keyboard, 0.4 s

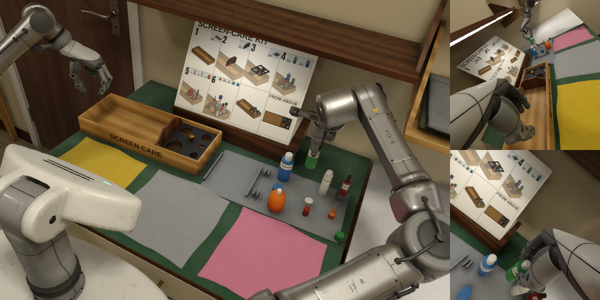R 309 636 774, 0 100 0, 39 0 92, 23, tips 15 30 134, 26 68 136, 7 69 135, -11 47 60. L -348 610 948, 0 100 -1, -99 0 -12, 35, tips 14 -25 134, 25 -76 135, 7 -76 135, -11 -43 71. Base. Camera 800, 6 65 76, 100 -9 0

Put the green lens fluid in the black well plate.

R> a32 r29 w16 x15
